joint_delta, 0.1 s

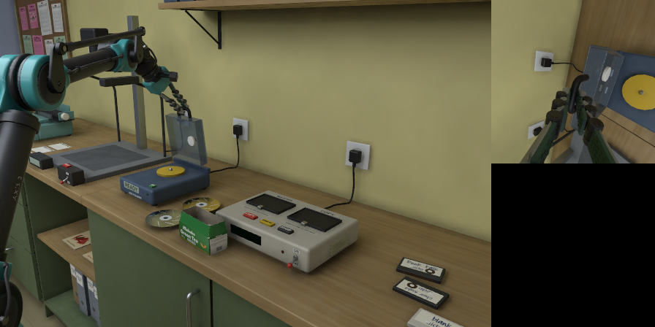R joints -78 34 86 -27 55 -48, 488 814 290, 48 48 -73, -52 -51 -68, 11. Camera 674 -673 555, 2 95 -30, 100 -2 0

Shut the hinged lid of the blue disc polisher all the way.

R481446551486507517497
